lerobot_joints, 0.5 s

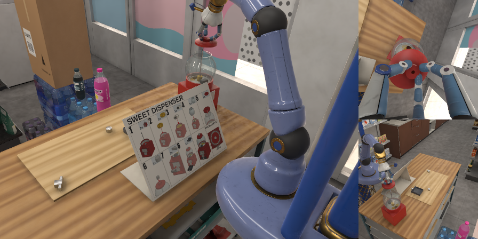R joints 14 25 -19 63 6 65 67, 604 -276 395, 39 -26 -88, -17 -96 21, 22, tips 0 -24 146, 10 5 141, -20 12 146. Torso joints 574. Base. Camera -115 710 766, 54 -63 -56, -74 -68 5
{"j1.pos": 13.7, "j2.pos": 25.3, "j3.pos": -18.6, "j4.pos": 62.9, "j5.pos": 5.8, "j6.pos": 65.1, "j7.pos": 67.1, "grip.pos": 16, "thumb_x.pos": 0.0, "thumb_y.pos": -23.6, "thumb_z.pos": 146.4, "index_x.pos": 9.6, "index_y.pos": 5.2, "index_z.pos": 141.4, "middle_x.pos": -19.5, "middle_y.pos": 11.9, "middle_z.pos": 146.1, "t1.pos": 574.1, "forward.pos": 0.0, "left.pos": 0.0, "turn_left.pos": 0.0}

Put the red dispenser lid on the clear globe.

{"j1.pos": 15.1, "j2.pos": 24.0, "j3.pos": -20.8, "j4.pos": 68.5, "j5.pos": 5.2, "j6.pos": 59.9, "j7.pos": 68.8, "grip.pos": 5, "thumb_x.pos": 1.0, "thumb_y.pos": -13.6, "thumb_z.pos": 142.4, "index_x.pos": 10.1, "index_y.pos": 5.2, "index_z.pos": 142.0, "middle_x.pos": -12.5, "middle_y.pos": -0.1, "middle_z.pos": 142.1, "t1.pos": 574.1, "forward.pos": 0.1, "left.pos": -0.1, "turn_left.pos": 0.0}
